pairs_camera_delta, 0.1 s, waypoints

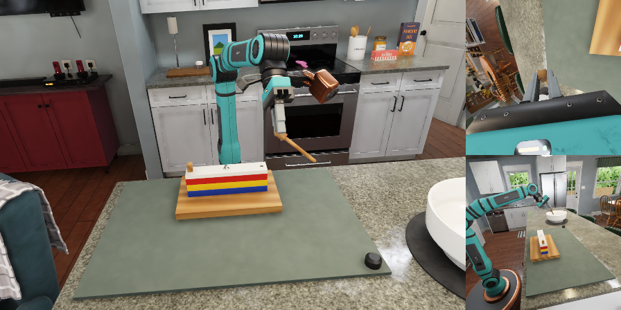R 119 -64 761, 8 98 -20, -14 21 97, 16. Base. Camera 610, -5 -88 -48

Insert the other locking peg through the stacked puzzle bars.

position x=-18 y=-66 z=+27 rotation rx=-2.7 ry=-17.3 rz=+4.8 grip=-4 | base forward=+0 left=+0 turn_left=+0.0
